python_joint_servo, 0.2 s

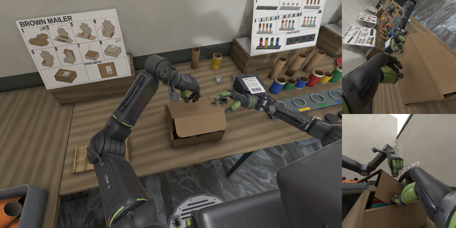R joints 41 46 -57 81 -9 58 101, 464 -99 132, -18 93 -33, 49 37 79, 27, tips 15 18 125, 15 76 125, 6 44 74, -10 40 66, -21 39 60. L joints 66 24 -48 94 81 -84 -29, 494 26 183, 10 -2 -99, -8 100 -3, 3, tips 16 -42 125, 24 -70 125, 6 -51 126, -10 -40 66, -21 -39 60. Torso joints 382. Base. Camera 82 173 686, 58 -10 -81, -21 -98 -3
right.servo_j([0.711, 0.808, -0.997, 1.417, -0.150, 1.010, 1.760])
right.gripper.move(0.027)
right.move_thumb(0.015, 0.018, 0.125)
right.move_index(0.015, 0.076, 0.125)
right.move_middle(0.006, 0.044, 0.074)
right.move_ring(-0.010, 0.040, 0.066)
right.move_little(-0.021, 0.039, 0.060)
left.servo_j([1.158, 0.421, -0.840, 1.636, 1.417, -1.471, -0.503])
left.gripper.move(0.003)
left.move_thumb(0.016, -0.042, 0.125)
left.move_index(0.024, -0.070, 0.125)
left.move_middle(0.006, -0.051, 0.126)
left.move_ring(-0.010, -0.040, 0.066)
left.move_little(-0.021, -0.039, 0.060)
torso.move(0.382)
base.move(0.000, 0.000, 0.000)

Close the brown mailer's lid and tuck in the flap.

right.servo_j([0.709, 0.808, -0.996, 1.419, -0.149, 1.007, 1.758])
right.gripper.move(0.026)
right.move_index(0.016, 0.073, 0.125)
right.move_ring(-0.010, 0.040, 0.067)
left.servo_j([1.118, 0.430, -0.863, 1.688, 1.375, -1.448, -0.473])
left.gripper.move(0.000)
left.move_thumb(0.015, -0.043, 0.125)
left.move_index(0.024, -0.065, 0.125)
left.move_middle(0.006, -0.051, 0.125)
left.move_ring(-0.010, -0.039, 0.066)
